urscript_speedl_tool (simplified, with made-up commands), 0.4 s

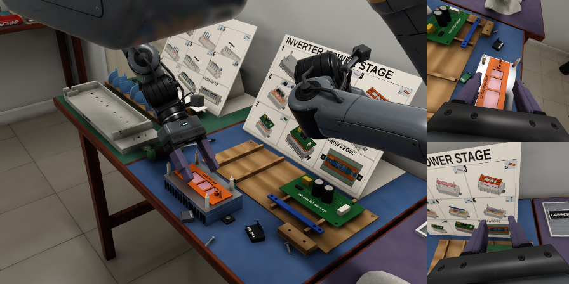R 288 394 772, 53 65 55, 72 0 -69, 42. L -31 522 755, 45 66 -60, -75 -9 -66, 64. Base. Camera 601, 0 51 86, 100 1 0

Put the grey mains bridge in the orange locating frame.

right: speedl(in_tool([0.000, 0.000, 0.000, 0.00, 0.00, 0.00]), a=5)
right: rq_move(142)
left: speedl(in_tool([0.014, 0.033, 0.001, 0.18, -0.30, -1.65]), a=5)
left: rq_move(148)
set_base([0.000, 0.000, 0.000])
